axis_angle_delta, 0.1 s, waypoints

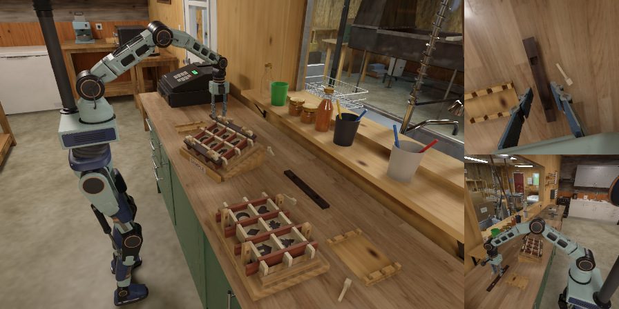R 644 101 61, 0 0 -100, 100 -1 0, 45. Base. Camera 84 -1315 650, 36 79 -49, 91 -41 2

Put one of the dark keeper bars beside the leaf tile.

position: -0.1 0.0 -2.1; rotation: -0.22 0.43 -0.87 0.6
base: 0.0 0.0 0.0
